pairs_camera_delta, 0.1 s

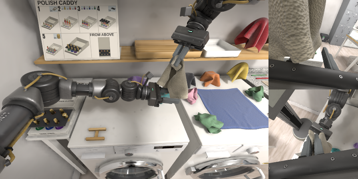R 150 -101 418, -48 86 19, -67 -50 56, 7. L 182 31 504, 99 12 4, -5 66 -75, 50. Base. Head -3 41. Camera 558, 0 -75 -66

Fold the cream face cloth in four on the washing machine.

R: position x=+0 y=+0 z=+0 rotation rx=+0.0 ry=-0.1 rz=-0.1 grip=-1 | L: position x=+2 y=+0 z=+0 rotation rx=+0.1 ry=+0.0 rz=-0.1 | head pan=+0.1 tilt=-0.1
